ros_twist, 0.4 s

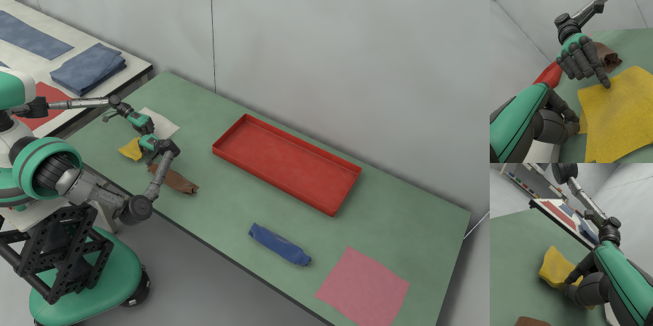R 459 -106 26, 2 44 -90, 1 90 44, 0, tips 15 39 125, 16 52 126, 7 45 63, -10 43 56, -22 42 51. L 538 -58 19, 3 -44 -90, -9 90 -44, 0, tips 14 -38 124, 18 -49 125, 6 -43 72, -10 -40 64, -21 -39 58. Base. Camera -229 -1110 1274, 55 36 -76, 57 -82 3

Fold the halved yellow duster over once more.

right_twist: {linear: {x: 0.000, y: 0.000, z: 0.000}, angular: {x: 0.00, y: 0.00, z: 0.00}}
right_gripper: {position: 0.000}
right_thumb: {thumb_x: 0.000, thumb_y: 0.000, thumb_z: 0.000}
right_index: {index_x: 0.000, index_y: 0.000, index_z: 0.000}
right_middle: {middle_x: 0.000, middle_y: 0.000, middle_z: 0.000}
right_ring: {ring_x: 0.000, ring_y: 0.000, ring_z: 0.000}
right_little: {little_x: 0.000, little_y: 0.000, little_z: 0.000}
left_twist: {linear: {x: -0.001, y: -0.002, z: -0.005}, angular: {x: 0.00, y: 0.00, z: 0.00}}
left_gripper: {position: 0.000}
left_thumb: {thumb_x: 0.013, thumb_y: -0.089, thumb_z: -0.054}
left_index: {index_x: 0.019, index_y: 0.092, index_z: -0.063}
left_middle: {middle_x: 0.000, middle_y: 0.000, middle_z: -0.008}
left_ring: {ring_x: 0.000, ring_y: 0.000, ring_z: -0.008}
left_little: {little_x: 0.003, little_y: -0.001, little_z: -0.005}
cmd_vel: {linear: {x: 0.000, y: 0.000}, angular: {z: 0.000}}
